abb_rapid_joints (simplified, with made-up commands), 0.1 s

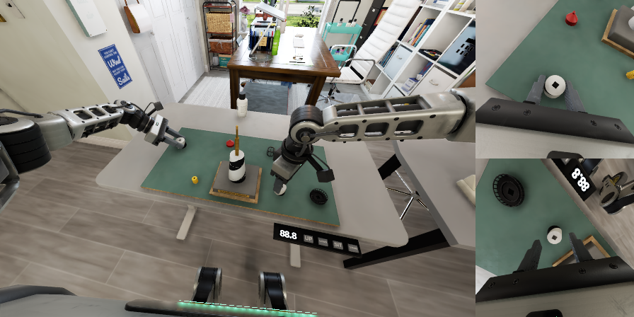R joints 94 35 -110 112 -94 73 -153, 384 -113 66, 0 0 -100, -77 64 0, 55. L joints 74 41 -100 43 -34 66 -99, 572 267 30, 12 -70 -71, -98 -18 0, 37. Torso joints 334. Base. Head 4 49. Camera 118 5 469, 65 4 -75, 7 -100 0
T_ROB_R: MoveAbsJ [93.7,34.7,-109.8,112.0,-93.8,72.6,-153.0], v10, fine, tool0;
T_ROB_R: g_MoveTo 54.5;
T_ROB_L: MoveAbsJ [74.4,40.7,-100.2,42.9,-33.7,66.0,-98.5], v10, fine, tool0;
T_ROB_L: g_MoveTo 37.2;
Set_torso [333.5];
Set_base [0.0,0.0,0.0];
Set_head [3.9,49.0];

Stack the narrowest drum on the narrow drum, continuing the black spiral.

T_ROB_L: MoveAbsJ [74.8,41.0,-100.2,43.5,-33.9,66.0,-98.1], v30, fine, tool0;
T_ROB_L: g_MoveTo 33.4;
Set_base [-0.1,0.0,0.0];
Set_head [4.0,48.9];
